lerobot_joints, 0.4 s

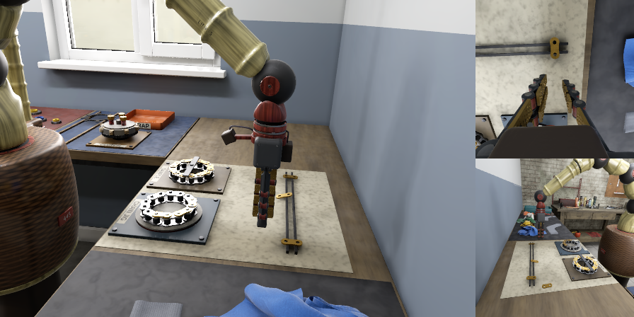R joints 6 34 28 68 0 50 -8, 716 -67 874, -1 1 -100, 3 -100 -1, 30. Torso joints 208. Base. Camera 749 -735 1261, -13 92 -37, 99 15 4
{"j1.pos": 5.8, "j2.pos": 34.4, "j3.pos": 28.0, "j4.pos": 67.7, "j5.pos": 0.4, "j6.pos": 50.2, "j7.pos": -8.1, "grip.pos": 23, "t1.pos": 208.2, "forward.pos": 0.0, "left.pos": 0.0, "turn_left.pos": 0.0}

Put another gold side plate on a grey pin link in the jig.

{"j1.pos": 5.3, "j2.pos": 46.1, "j3.pos": 23.2, "j4.pos": 55.9, "j5.pos": 0.3, "j6.pos": 54.3, "j7.pos": -7.1, "grip.pos": 23, "t1.pos": 208.2, "forward.pos": 0.0, "left.pos": 0.0, "turn_left.pos": 0.0}
